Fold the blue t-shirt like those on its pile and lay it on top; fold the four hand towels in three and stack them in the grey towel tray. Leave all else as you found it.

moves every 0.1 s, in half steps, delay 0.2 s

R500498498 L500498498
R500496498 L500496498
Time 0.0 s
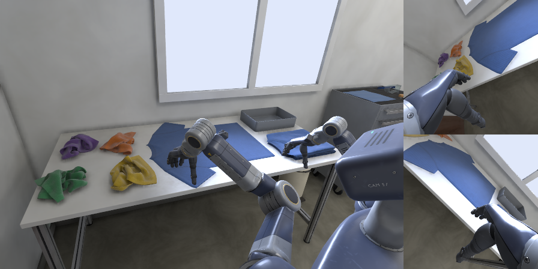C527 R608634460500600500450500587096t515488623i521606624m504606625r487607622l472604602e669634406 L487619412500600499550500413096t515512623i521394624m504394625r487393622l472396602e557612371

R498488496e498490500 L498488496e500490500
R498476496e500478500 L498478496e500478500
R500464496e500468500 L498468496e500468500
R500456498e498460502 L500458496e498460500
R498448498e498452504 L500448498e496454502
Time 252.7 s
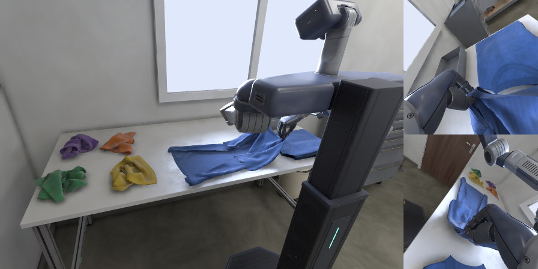C527 R617637518483598496404482479000t514540625i522549625m504550627r488547622l472549609e700603471 L603637565500600501424500435000t515462625i521449626m504451626r487453622l473451609e539591485

R526544508500500504500e496514484 L530542508504494496500
R522544506500500506500 L526542506506494496500
R520542504498500506500 L522540504508492494500
R514534502498500504500 L516532502506492494500
R508524500500500504500 L510522500504494496500
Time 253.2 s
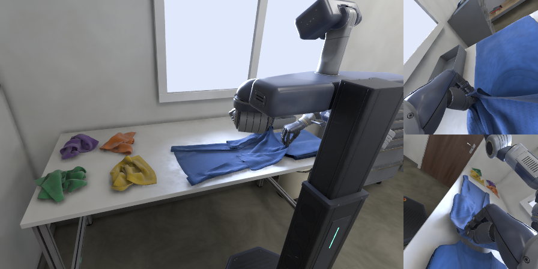C527 R625650521478598496405478480000t514540625i522549625m504550627r488547622l472549609e698608466 L611650568504600505429506430000t515462625i521449626m504451626r487453622l473451609e547595483

R504512500 L504510498
hold
hold
R498500498500500500500
hold
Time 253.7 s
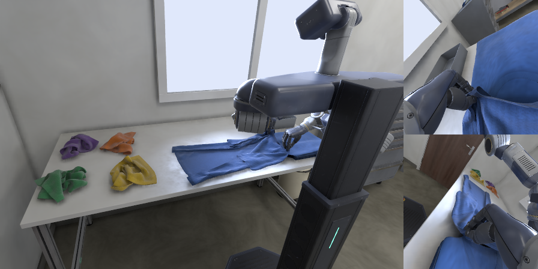C527 R626654521476597495405476479000t514540625i522549625m504550627r488547622l472549609e697610465 L614654569507600507431510428000t515462625i521449626m504451626r487453622l473451609e549596483

L498498496
L496498496
L496498496
hold
hold
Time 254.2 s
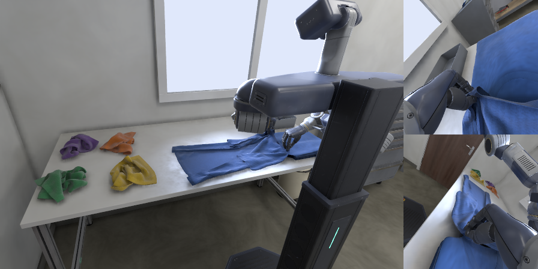C527 R626654521476597495405475480000t514540625i522549625m504550627r488547622l472549609e697610465 L613654569507600507431510428000t515462625i521449626m504451626r487453622l473451609e549596483

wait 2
R500498498t507540476i496478488m501487492r500502500l500502501 Lt505459477i497524488m501512493r500499500l499498501
R500496500500500498500t503520490i498494496m500500496r499512501l497509502 L500496496t503479490i499507496m500498497r500491501l496489502
R502496500t501492499i500515501m501515500r499521501l498518501 L500496496502500498500t500506498i500486500m500482499r500480501l498477501
R502498500500500498500t501479500i500523500m501523500r500522500l501524500 L500496498t500520500i499480500m501480500r500476500l501476499
R502498498502500496500t502474501i499521499m501520499r501513499 Lt500525501i499479499m501483500r501483499l503485499
R502498498t501484501i499513499m500511499r501509499l502509499 L502496496t500516501m500489500r501491499l502493499
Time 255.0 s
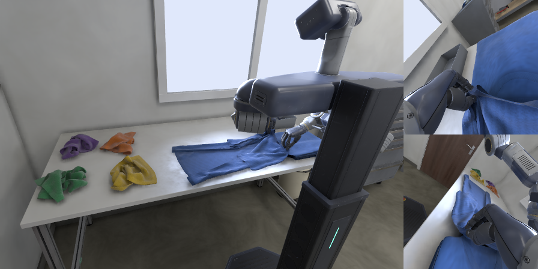C527 R627654522477597495405476479005t514539623i521557626m504560626r487563623l470563610e698609465 L613654569507599508431510428006t515462623i521442626m504440625r487438623l470434611e548596482

R502498498500500498500t500495500i500504500m500503500l501503499 L502496496502500498500t500504500i500495499
R502498500500500496500 Li500499500r500499500
Rt500501500 L500496498
R500496498
Li500501500
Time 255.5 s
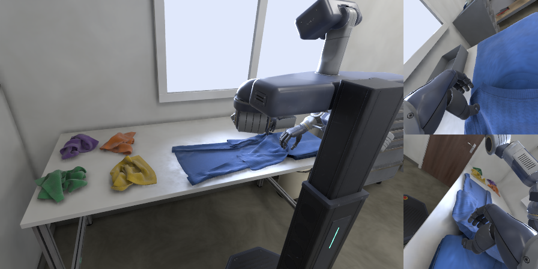C527 R628654522480598495404479479041t515519624i521574625m504575625r488575621l473576609e698608466 L614653569508599508431512428041t515481624i521425625m504425625r488425622l472423609e548597482

R500498498
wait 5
R498498496
hold
hold
hold
hold
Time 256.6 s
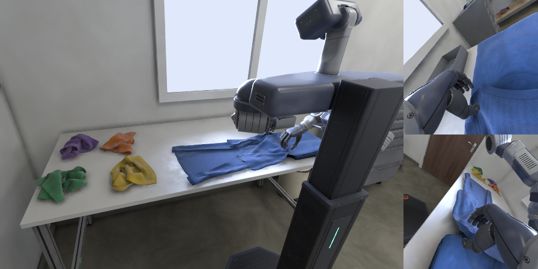C527 R628653522480598495404480479040t515519624i521574625m504575625r488575621l473577609e698608466 L614653569508599508431512428041t515481624i521426625m504425625r488425622l472423609e548596482

hold
R512496502502500494500 L508494500504498496500
R524492506502504490500e512480504 L516488502508496492500
R534484509502506488500e516474504 L516482502512494490500
R536476509504508486500e518472502 L510474502514492488500
R528462508504512486500e518470500 L498458500508488494500
R520448506502516488500e518468498 L482440498500486500500
R514438504500518490500e518466498 L464428495494486504500e464470515
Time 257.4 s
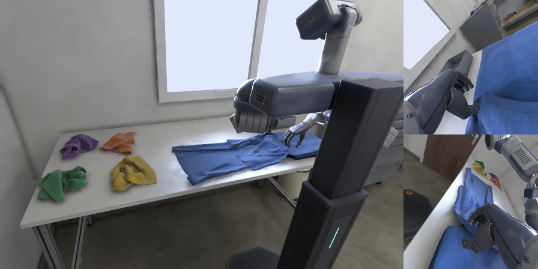C527 R636650525490600498402490484040t515519624i521574625m504575625r488575621l473577609e703601466 L618649571515597518437523426041t515481624i521426625m504425625r488425622l472423609e544599482

R510432502500520490500e518464500 L452426491492486506500
R504440500500520490500e516468500 L446438489492486506500
R500454498502518492500e510476500 L446456487492488504500
R500468498500516496500e506484498 L446470485494490504500
R500476498500514500500e506488494 L446478485496490502500
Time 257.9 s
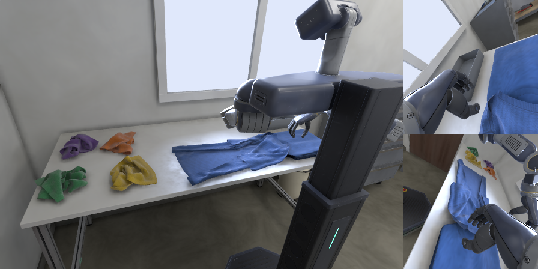C527 R639634526500600500400500502040t515519624i521574625m504575625r488575621l473577609e707593465 L607631569509599514447517417040t515481624i521426625m504425625r488425622l472423609e533593484

R498478500500512500500 L446482483496492502500
R498480500500514500500 L444484481496492502500
R498482500500514500500 L440484481496492502500
R498482498500514500500 L438484481494492502500
R496482500500512500500 L436486479494492502500
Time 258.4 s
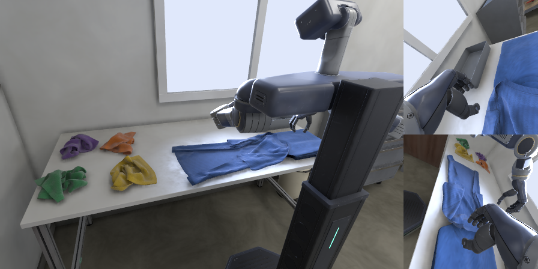C527 R639627526501600500401501516040t515519624i521574625m504575625r488575621l473577609e708590463 L591626565506599511454512412040t515481624i521426625m504425625r488425622l472423609e521595481

R496484500502512500500 L434488477496492502500e454502483
R496486500502514500500 L430488477496492502500e452500481
R496486500500514500500 L428488477496494502500e456502479
R496488502500514500500 L426490475496494502500e458506475
R494490502500514500500 L424492475496492502500e458506473
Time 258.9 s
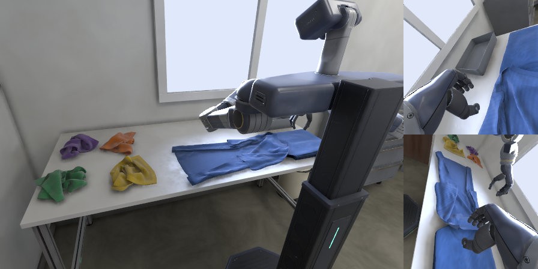C527 R639623527501600500404500528040t515519624i521574625m504575625r488575621l473577609e709588462 L573622559503600507461508408040t515481624i521426625m504425625r488425622l472423609e508596476

R494490502500514500500 L422492473496492500500e458506471
R494490502500514500500 L420494471496492500500e457508467
R494492502500512500500 L416494471496492502500e457506465
R492494502500512500500 L413494469496492502500
R492494502500512500500 L415496469496492502500
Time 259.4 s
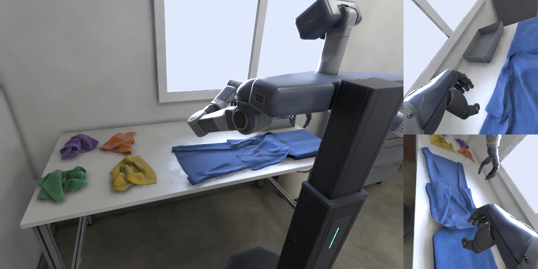C527 R637621528501600500409501540040t515519624i521574625m504575625r488575621l473577609e710587462 L552621552502600504468505406040t515481624i521426625m504425625r488425622l472423609e496598466

R492496502500512500500 L422498473496494502500
R494498500502510500500 L438498477496494502500
R496498500502506500500 L454498483
R498498498500504500500 L476498490
hold
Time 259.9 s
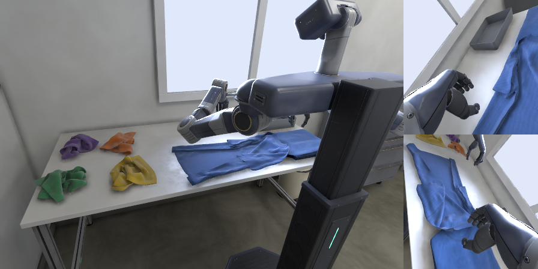C527 R636620529500600500413500550040t515519624i521574625m504575625r488575621l473577609e710586463 L531620545500600501474501404040t515481624i521426625m504425625r488425622l472423609e489601457

L500500498
hold
hold
L500498498500498500500
R494498494t500505500i500495500m500495500r500495500l500495500 L492498492t500508500i500492500m500492500r500492500l500493500
R486500488500504500500 L480500480500496500500
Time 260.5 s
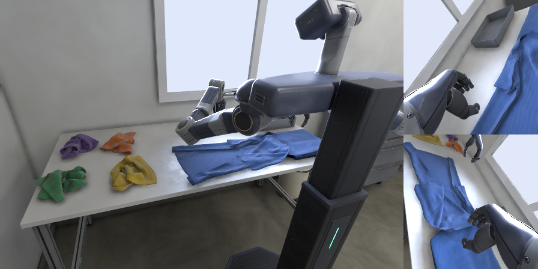C527 R635620529500600500414501551040t515519624i521574625m504575625r488575621l473577609e710586463 L529620545500600501474501403040t515481624i521426625m504425625r488425622l472423609e488601457

R476500480500506500500t500501500i499500500m501500500r500496500e502492504 L465500467500494500500l500494500e479506468
R466500475500510500500t501510498i500495499m500497499 L451502455500492500500
R460502471500512500500t500501500i500499500m500498500 L443504447500490500500
R453502467500512500500t500508498i500495499m500497499 L441506443500490500500
R451504467500512500500t499497501i500501500m500501500 L443508439498490500500
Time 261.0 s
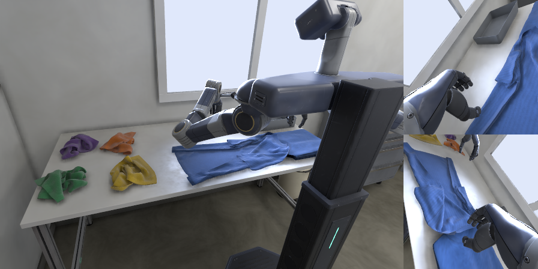C527 R630621525500600499417501556027t516527623i521569625m504570625r488570621l473572609e710585464 L521621537500600501479501402056t515489624i521418625m504417625r488417622l472415610e484604447

R451508467502514500500m500501500 L447510437498488500500
R451510467502514500500i500502501 L451512437498488500500e493522434
R451508467500512500500 L455514437500490500500e497520434
R451510467500512500500t500499500 L459516437500490500500
R451512469500514500500 L461518439498488500500
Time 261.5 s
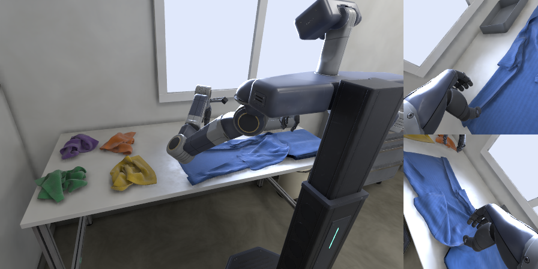C527 R616623517501600500425500566029t515525624i521569625m504570625r488570621l473572609e707586472 L506623521500600500490500400056t515489624i521418625m504417625r488417622l472415610e482611428

R451512469500514502500 L467518439498488500500
R451514469500514502500 L471518438500490500500
R451514469500514500500e447524573 L477518436500488500500
R451516469500514500500 L481518438498486500500
R451520469500516500500 L483520438498486502500
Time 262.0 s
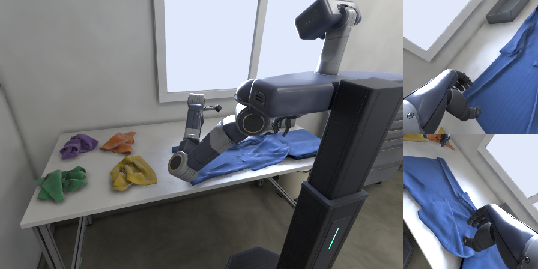C527 R603626508500600500433500575030t515524624i521569626m504570625r488570621l473572609e696593489 L497628504500600501501501400056t515489624i521418625m504417625r488417622l472415610e488620411

R452524471500518500500 L487526436500486502500e551530441
R450528471502520500500 L491530434500484500500
R449532469502520500500 L493532430500484500500
R458532473500518500500 L495528440500486500500
R470524480500512500500 L497520458500490500500
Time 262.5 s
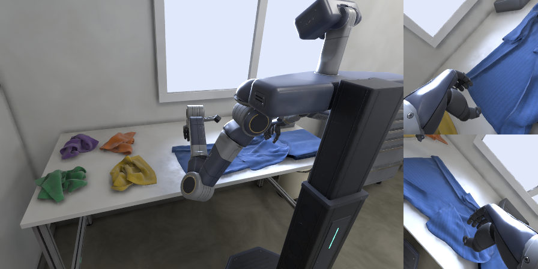C527 R589633500500600501447500585030t515524624i521569626m504570625r488570621l473572609e672605504 L493636486500600501515501401056t515489624i521418625m504417625r488417622l472415610e506630395

R478518486502508500500e460514509 L500516470500492502500e588538519
R482518490502508502500e466510507 L500514472500494502500e631552570
R482518488500508502500 L502514472500494500500e644540598
R478520486500508500500 L503518466500492500500
R472526482500510500500 L505524456500490500500e638494602
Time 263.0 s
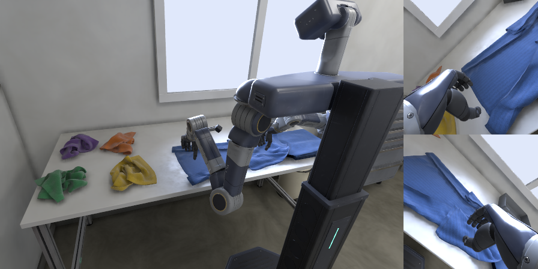C527 R581639496500600501456499590030t515524624i521569626m504570625r488570621l473572609e659610506 L492641476499600502524502403056t515489624i521418625m504417625r488417622l472415610e536640406

R468530479500512500500 L507530452498490500500e611480574
R470528480502512500500 L509528456498492500500e579478541
R476522484502508500500 L507522464498492500500e550482517
R486512492500504500500 L504512478
hold
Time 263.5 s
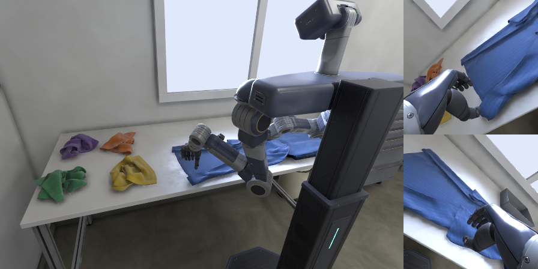C527 R573647492500600502466498594030t515524624i521569626m504570625r488570621l473572609e647617504 L494648465499600502532502405056t515489624i521418625m504417625r488417622l472415610e564636424

L500498500500500500500
hold
hold
L502500498
hold
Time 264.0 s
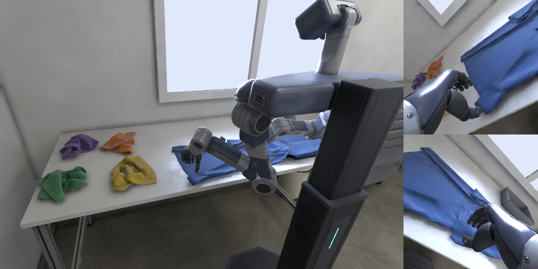C527 R572648491500600502467499594030t515524624i521569626m504570625r488570621l473572609e646617504 L494649464499600501534502406056t515489624i521418625m504417625r488417622l472415610e564636424

hold
hold
R502498498 L498498498500494500500t500491500i500508500m500508500r500508500l500507500
R504500496502500502500 L494498498500488500500t500488500i500512500m500512500r500512500l500511500e502500492
R504500494 L490500500502484500500t500496500i500502500m500501500r500505500l500505499e504500486
R504502492502500502500 L488500500502480500500t501483497i500508499m500503499r500504500l500504499e506500486
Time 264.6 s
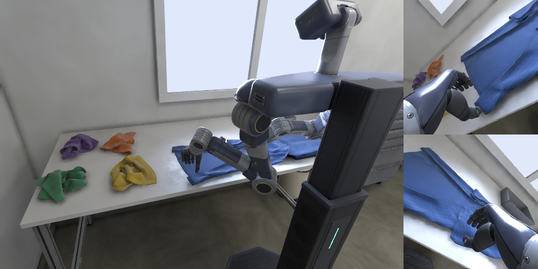C527 R572648491500600502467498594030t515524624i521569626m504570625r488570621l473572609e646617504 L494649464500600501537501407047t515484624i521423625m504422625r488422622l472420610e565636423

R504504492504500500500 L488502500500476500500t500498500i500503500m500504500l500503500e508498486
R504504492504500500500 L488504500500474502500t500499500m500505500r500503500e510498484
R504506492502500502500 L488504500500474502500t500501500m500500501e512498486
R504506492502500502500 L488504500502474500500t501483496i500509498m500503499e514496494
R502508494504500502500 L490506500502472500500t500502501i500500501m500501500
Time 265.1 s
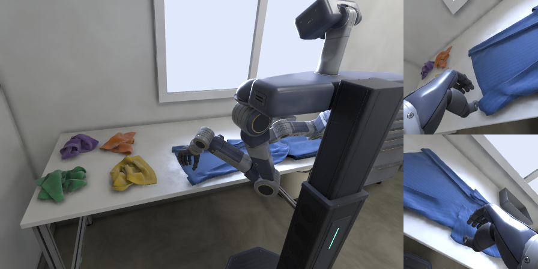C527 R573649490499600505467495594030t515524624i521569626m504570625r488570621l473572609e647617503 L490650464499600502555502417032t515475624i521430625m504429625r488429622l472427609e567635420

R502510494 L492508500500472502500i500498501
R504512494504500500500 L492510500500474502500t499510502
R504512494 L494510500500474500500
R502514494504500502500 L494512498500474500500
R502514494 L494512498500474500500
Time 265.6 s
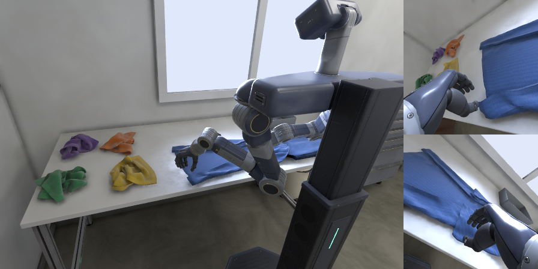C527 R574651488498600508467492594030t515524624i521569626m504570625r488570621l473572609e647617503 L488652465498600502575503434032t515476624i521430626m504429625r488429622l472427609e572633420

R502514494502500502500 L496514498500474500500
R502516494504500502500 L498514500502474502500e528484516
R502518496 L498516500502474502500e528482520
R502520496 L500518498500476500500e522484516
R502524496502502500500 L500526498500486500500e518486508
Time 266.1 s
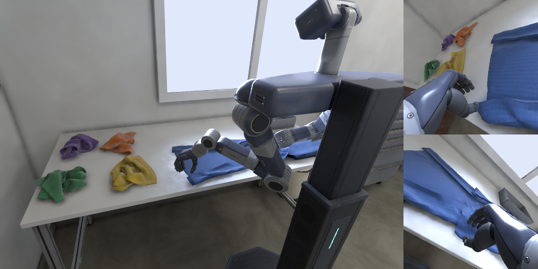C527 R574656487496599511467488594030t515524624i521569626m504570625r488570621l473572609e648618502 L486656465497600502589503454032t515477624i521430626m504429625r488429622l472427609e579629424

R500528496 L500532498
R500526496 L500530498
R500520498 L500524498500500500500
R502510498 L500514498
hold
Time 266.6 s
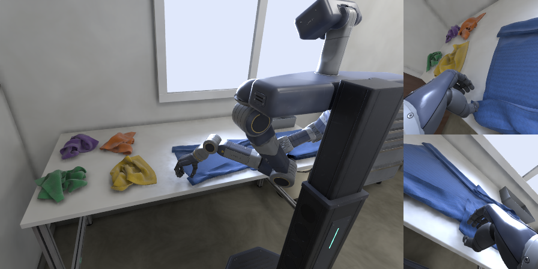C527 R574663487496599512468488594030t515524624i521569626m504570625r488570621l473572609e648619501 L486663465497600502593503462032t515477624i521430626m504429625r488429622l472427609e582627424

hold
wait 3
L502500500
hold
hold
hold
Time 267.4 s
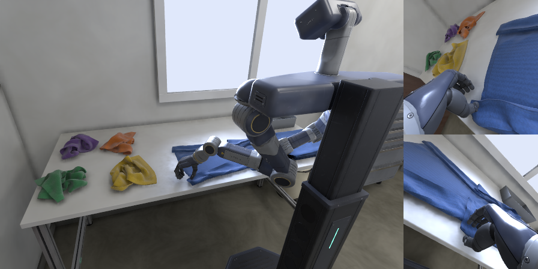C527 R574664487496599512468488594030t515524624i521569626m504570625r488570621l473572609e648619501 L486665465497600501593503462032t515477624i521430626m504429625r488429622l472427609e582626424

R500502498 L500492496
R500504496 L502488494
R500504496 L506490490
R502506496 L508498486
R502506496 L506510488
R500506498 L504520494
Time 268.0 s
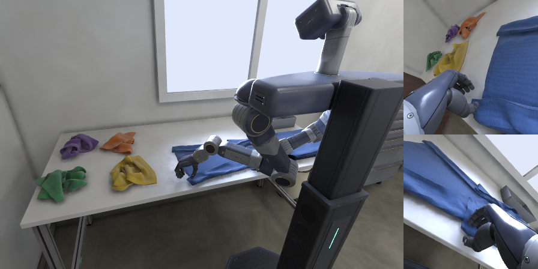C527 R574664487496599512468488594030t515524624i521569626m504570625r488570621l473572609e648619501 L487663464497600502593503462032t515477624i521430626m504429625r488429622l472427609e583626424

L502516498
hold
hold
hold
L500500498
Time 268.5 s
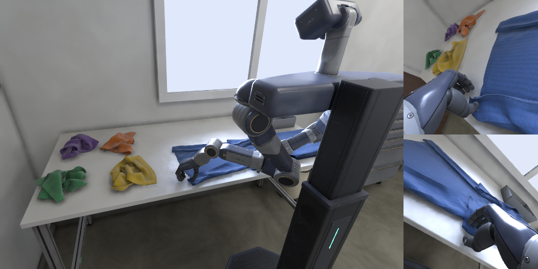C527 R574666486496599512468488594030t515524624i521569626m504570625r488570621l473572609e648619501 L488666463497600501593503462032t515477624i521430626m504429625r488429622l472427609e584625423

R500502498 L500502498
L500504498
R500502500 L500504498
hold
R502502498 L500504498
R500502498
R500502500 L500506498
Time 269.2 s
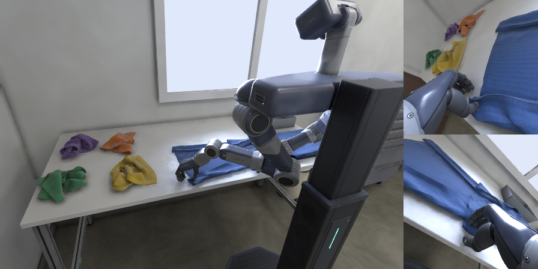C527 R574666487496599512468488594030t515524624i521569626m504570625r488570621l473572609e649619501 L488666463497600501593503462032t515477624i521430626m504429625r488429622l472427609e584625423

R500504500
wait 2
L500504498
hold
Lt500500501
Rt501500501
hold
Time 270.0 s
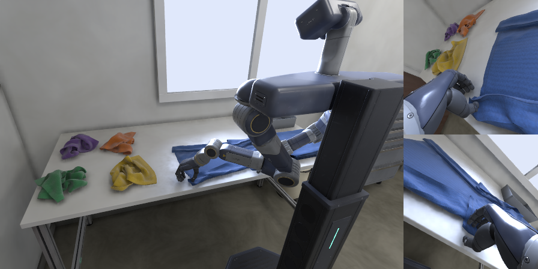C527 R575666487496599511468488594030t515525625i521569626m504570625r488570621l473572609e649619501 L488666463497600501593503462032t515476625i521430626m504429625r488429622l472427609e584625423

hold
Rt500505500i500494500m500496501r500495500l500495500 Lt500494500i500506500m500505500r500505500l500505500
R498504502t500506500 L504506498
R496504506t500506500i500494500m500495500r500495500l500495500 L506504496t500493500i500506500m500505500r500505500l500505500
Rt500506500i500494500m500494500r500495500l500495500 L504504496t500494500i500506500m500505500r500505500l500506500
R498502506t500506500i500494500m500494500r500495500l500495500 L504504498t500494500i500506500m500505500r500505500l500506500
R498502506t500506500i500494500m500494500r500495500l500495500 L504504496t500494500i500506500m500505500r500505500l501506500
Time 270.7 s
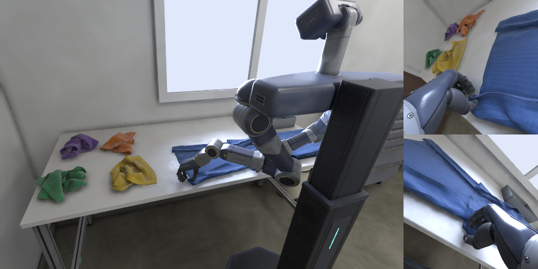C527 R574666487496599511468488594017t515530625i521562626m504564626r488564622l472565609e649619501 L489666462497600501593503463018t515470625i521438626m504436625r488436622l472434609e585624423

R498502506t500506500i500493500m500494500r500495500l500495500 L504504496t500493500i500506500m500505500r500505500l501506500
R498502504t500506500i500493500m500494500r500495500l500495500 L506504496t500494500i500506500m500505500r500505500l500506500
R498502504t500506499i500493499m500494499r500495500l500495500 L506504496t500493499i500507499m500505500r500505500l500506500
R498502504t500507499i500493498m500494499r500495500l500495500 L506504498t500492499i500508499m500505500r500505500l500506500
R498502506t500507500m500494500r500495500l500495500 L506504496t500492499i500508498m500506500r500505500l500506500
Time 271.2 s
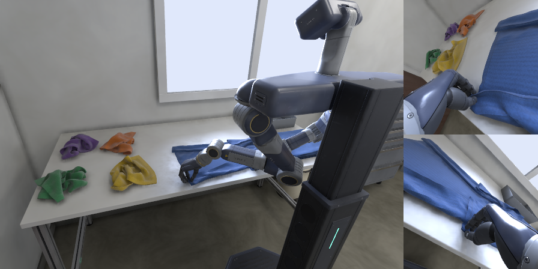C527 R574667489496599511468488594000t515539625i521552626m504554626r488556622l472557609e649618501 L490666462497600502593503463002t515462625i521446626m504444626r488444622l472444610e587623423

R498502504m500495500r500495500l500494500 L506506496t501496499i500503499m500506499r500505500l500505500
R498504504t501506499i500498500m500498500r500494500 Lt501498499m500507499r500506500
R500504502t503521492i498488495m501494497r500496500l501497500 L504506498t501489496i499508497m500503498
Rt505537482i497479490m501490494 Lt503472488i498517493m501507496
Rt508546472i496474486m501486492 L502506498t506459477i497525488m501510493
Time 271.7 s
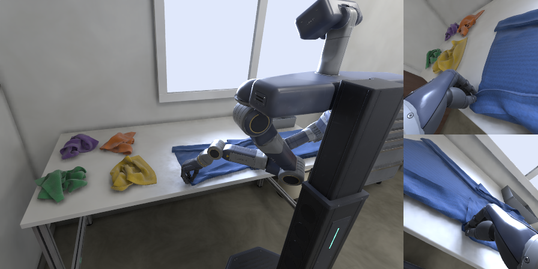C527 R573667490496599511468488594000t514543625i521550625m504549626r488547622l472550609e650618502 L491666461497600502593503463000t515460625i521447626m504449626r488452622l472451610e588622422

Rt508545473m501487493 Lt507455473i497528486m501512493
R500502498
hold
hold
R500488500500498500500 L500494502
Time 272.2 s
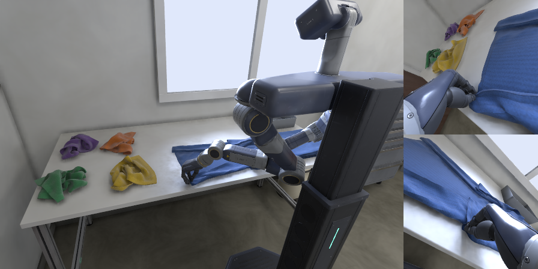C527 R573667490496599512468488594000t513549624i522548625m504548625r488547622l473549609e650618502 L491667461497600502593503463000t513456624i522447626m501449625r488453622l472451610e588622422

R500472500 L500482504498504500500
R500466504m501486492 L498478506500506500500
R500468506500504500500 L498478508500508502500
R500470510502508502500 L496482512500510502500
R500472516504510502500 L496484514502512502500
R502474524504510500500t502494501i499502501m500502500r500504500l500504500 L494486520502514502500
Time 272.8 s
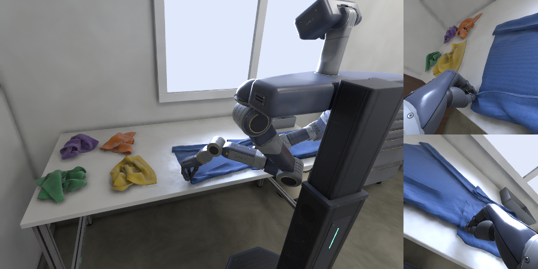C527 R573660492496599512469488594000t513549624i522548625m504549626r488547622l473549609e650618502 L490662463496600501591504458000t513456624i522447626m501449625r488453622l472451610e585625421

R502476526502510500500 L496490520502512502500
R502486516 L498496512502508502500
R502496504502502500500t501498500
Rt501506497i500497498m500499499 L500498498
Ri500498499m500499499
